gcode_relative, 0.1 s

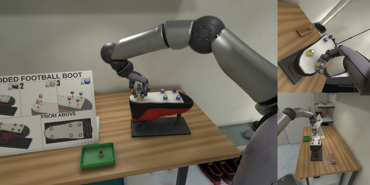R 529 -108 187, 0 0 -100, -50 -87 0, 12, tips 14 27 104, 20 49 105, 5 54 105, -8 37 47. Base. Camera 101 304 510, 64 -61 -47, -70 -72 0

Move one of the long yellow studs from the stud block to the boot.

G91 G1 X-0.5 Y0.5 Z-0.1 A0.0 B0.1 C9.9 S18.2
M100 (index) 0.1 1.3 0.1
